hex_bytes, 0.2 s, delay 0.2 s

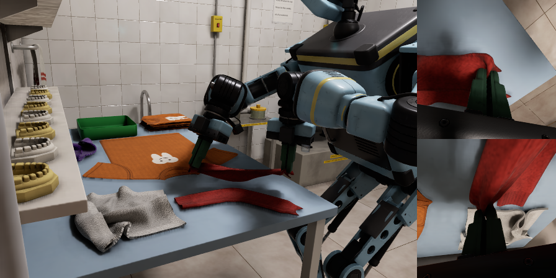R -26 291 771, -37 86 -35, 68 0 -73, 3. L 213 294 764, 0 100 -1, 87 0 -50, 3. Base. Camera 1129, 1 28 96, 100 -3 0

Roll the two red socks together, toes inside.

761869859800800800FE273F8287F9800800800FFF800800800
